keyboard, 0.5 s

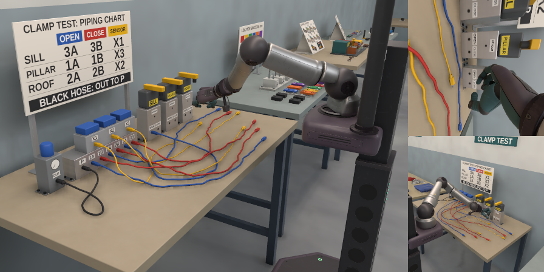R 10 580 1841, -5 69 72, -100 -4 -3, 12, tips 17 27 106, 17 66 108, 6 43 74, -10 41 66, -21 39 59. Base. Camera 671, 1 37 93, 100 -2 0

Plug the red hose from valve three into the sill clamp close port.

> d54 w75 i1 e19 l2
